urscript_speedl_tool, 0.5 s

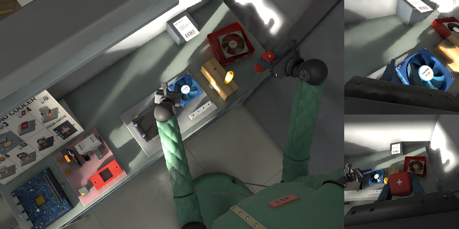R 357 1023 461, -50 67 55, 74 1 67, 42. L 0 1287 434, 12 64 76, 99 0 -15, 34. Base. Camera 2135, 0 97 23, 100 0 0

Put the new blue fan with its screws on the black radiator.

speedl(in_tool([0.000, 0.000, 0.000, 0.00, 0.00, 0.00]), a=5) # right
rq_move(182) # right
speedl(in_tool([-0.002, 0.001, 0.002, 0.00, 0.00, 0.00]), a=5) # left
rq_move(254) # left
set_base([0.000, 0.000, 0.000])
